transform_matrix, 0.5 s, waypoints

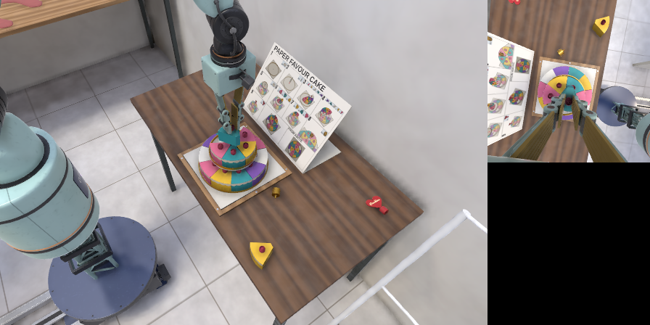R 617 -207 249, -1 -1 -100, -100 -2 1, 18. Base. Camera 265 -797 971, 33 49 -80, 83 -56 0
matrix: 0.023 -1.000 -0.008 0.617 -1.000 -0.022 -0.014 -0.207 0.014 0.008 -1.000 0.249; gripper: 0.018
base: 0.000 0.000 0.000

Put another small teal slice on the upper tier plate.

matrix: -0.487 -0.873 -0.001 0.658 -0.873 0.487 -0.001 -0.134 0.001 0.000 -1.000 0.231; gripper: 0.012
